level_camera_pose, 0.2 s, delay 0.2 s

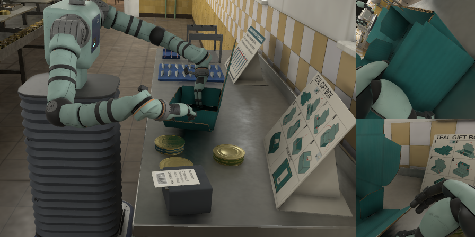R 26 493 1194, 13 67 73, 98 -20 1, 40, tips 13 13 105, 18 65 106, 4 65 105. L 115 595 1599, 16 99 -5, 19 2 98, 40, tips 13 -15 104, 17 -67 105, 3 -68 105. Base. Camera 610, 1 39 92, 100 -3 0
R506623549513567573598480501040t500500500i500500500m500500500 L529649650516599495519502598040t500500500i500500500m500500500 B500500500

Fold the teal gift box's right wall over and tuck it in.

R507626548515564575599484495040 L529650650517599497519500598033t501494499i500503500m500501500
